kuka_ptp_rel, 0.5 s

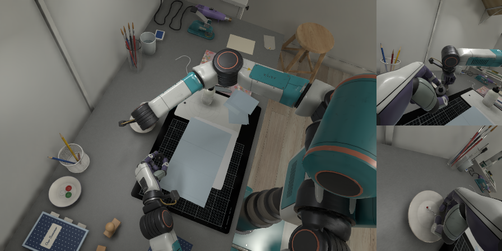R joints 87 17 -100 71 61 -95 120, 616 -111 15, -13 4 -99, 44 -89 -9, 0, tips 17 34 104, 19 62 104, 6 36 87, -9 32 78, -18 32 70. L joints 33 53 -40 116 90 -28 29, 494 59 144, -11 -87 -48, -95 23 -20, 7, tips 16 -27 122, 16 -65 123, 7 -33 75, -8 -29 68, -17 -31 61. Torso joints 319. Camera 394 305 945, 6 -44 -89, -93 -34 11

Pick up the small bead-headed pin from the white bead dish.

R: PTP_REL {A1 -0.97, A2 -0.28, A3 -0.45, A4 -0.77, A5 -1.04, A6 1.09, A7 -0.70}
L: PTP_REL {A1 0.04, A2 -0.06, A3 -0.01, A4 -0.09, A5 0.05, A6 -0.04, A7 -0.06}
L: GRIP(0.0)
